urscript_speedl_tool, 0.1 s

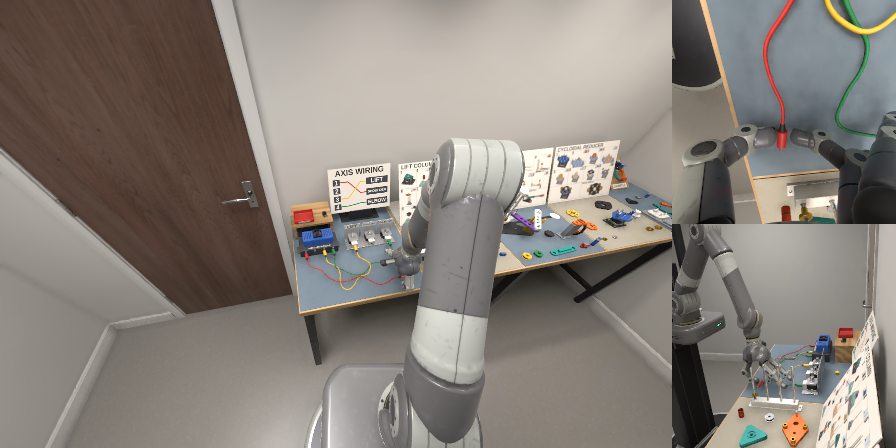R 267 795 496, 6 99 9, -11 -8 99, 15, tips 0 -20 158, 30 124 157, 0 18 160, -30 118 163. Camera 1654, 0 71 71, 100 0 0

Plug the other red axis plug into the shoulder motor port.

speedl(in_tool([-0.002, -0.001, 0.012, 0.00, 0.00, 0.00]), a=5)
rq_move(230)
set_thumb([0.000, 0.000, 0.000])
set_index([0.000, 0.000, 0.000])
set_middle([0.000, 0.000, 0.000])
set_ring([0.000, 0.000, 0.000])
